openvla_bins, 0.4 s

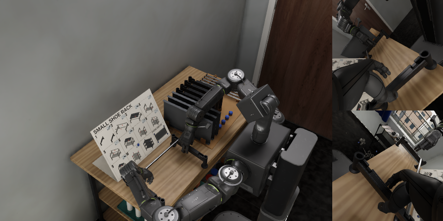R 121 195 1797, 10 61 79, -54 70 -47, 44, tips 11 11 104, 18 67 106, 3 68 105, -8 34 55, -18 33 50. L -98 346 1583, -13 74 66, -65 44 -62, 42, tips 13 -12 104, 20 -66 105, 6 -67 105, -8 -34 56, -18 -33 51. Base. Camera 1407, 0 -74 -67

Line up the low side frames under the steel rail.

128 128 128 128 128 128 137 128 128 128 128 128 128 128 128 128 128 128 128 128 128 128 128 137 136 128 128 128 134 128 128 128 128 128 128 128 128 128 128 128 128 128 128 128 128 128 128
